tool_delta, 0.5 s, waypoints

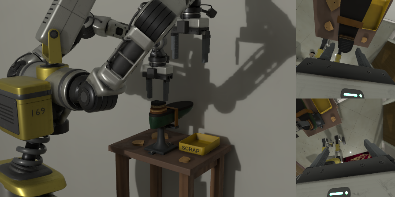R 128 177 1251, 0 100 0, 69 0 -72, 110. L 33 361 1484, 0 100 0, 78 0 -62, 65. Base. Camera 582, 0 24 97, 100 1 0

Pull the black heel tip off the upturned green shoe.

L500499516 B500500500
